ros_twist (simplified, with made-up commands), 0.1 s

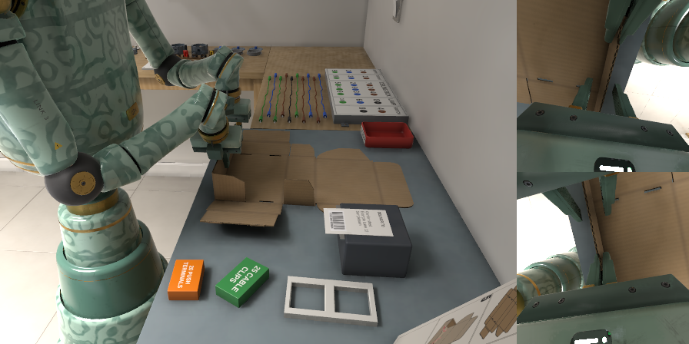R 327 67 38, 3 47 -88, 100 -3 2, 3. L 329 149 47, 0 0 -100, -100 4 0, 38. Base. Camera 506 -801 518, -9 86 -50, 100 10 -2

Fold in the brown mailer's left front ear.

right_twist: {linear: {x: 0.000, y: 0.000, z: 0.000}, angular: {x: 0.00, y: 0.00, z: 0.00}}
right_gripper: {position: 0.000}
left_twist: {linear: {x: 0.052, y: 0.164, z: 0.022}, angular: {x: 0.01, y: -0.02, z: 0.05}}
left_gripper: {position: 0.055}
cmd_vel: {linear: {x: 0.000, y: 0.000}, angular: {z: 0.00}}
